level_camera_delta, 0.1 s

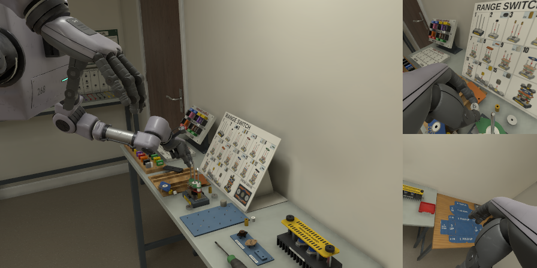R -163 153 599, 0 100 0, 99 0 -11, 96, tips 15 -12 123, 26 105 124, 5 106 125, -16 106 122, -40 102 103. L -75 609 1389, 41 91 -9, -10 -5 -99, 2, tips 15 -33 125, 21 -57 126, 5 -44 68, -11 -41 60, -27 -39 54. Base. Camera 752, -1 33 94, 100 4 0

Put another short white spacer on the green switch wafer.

R500500500 L500532500500500500498t502495499i499506498m500500500r500500500l500501500 B500500500
